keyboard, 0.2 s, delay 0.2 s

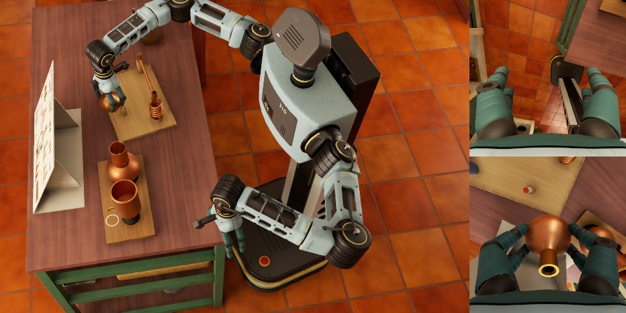R -363 1474 1135, -2 100 0, 69 1 -72, 56, tips 19 -35 130, 19 37 131, -19 37 131, -19 -36 131. L 28 1355 607, 0 100 0, -43 0 90, 112, tips 19 66 131, 19 -66 131, -19 -66 131, -19 66 131. Base. Camera 2445, 3 85 53, 100 -4 0

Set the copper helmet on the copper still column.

R> d10 r19 s42 x15
